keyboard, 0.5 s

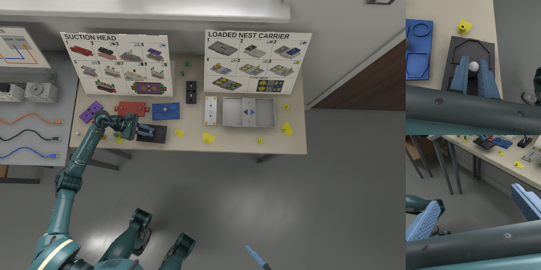R 113 849 -241, -61 44 67, 66 -19 73, 110. L -230 1039 240, 80 58 -13, -16 0 -99, 15. Base. Camera 1095, 0 98 21, 100 0 0

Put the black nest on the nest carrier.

L> d10 r56 w24 q16 x15
